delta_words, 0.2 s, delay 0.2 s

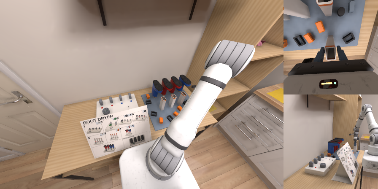R 422 652 472, 0 100 0, 96 0 29, 42. Base. Head -17 47. Camera 792, 0 73 68, 100 0 0

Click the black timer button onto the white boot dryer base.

R right 2 up 48 away 14 tipaway 1 ccw 5 open 1 B500500500
